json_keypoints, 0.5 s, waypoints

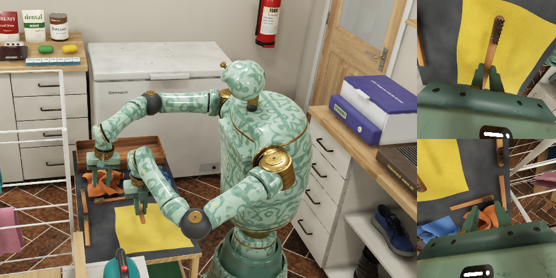R 608 -70 99, 9 -1 -100, 100 3 9, 36. L 490 81 76, -1 0 -100, -100 0 1, 14. Base. Camera 712 1371 1132, -28 -82 -50, -96 28 8
{"right": {"points": [596.9, -69.0, 218.4, 580.3, -70.5, 96.4, 635.7, -69.0, 101.5]}, "left": {"points": [490.6, 80.9, 196.1, 472.8, 80.4, 76.3, 506.7, 80.6, 76.0]}, "base": [0.0, 0.0, 0.000]}

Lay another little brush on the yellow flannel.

{"right": {"points": [596.9, -68.6, 202.7, 580.2, -70.1, 80.7, 635.7, -68.6, 85.8]}, "left": {"points": [492.1, 81.2, 180.6, 480.7, 80.7, 60.7, 500.7, 80.7, 60.5]}, "base": [-0.1, 0.0, 0.000]}
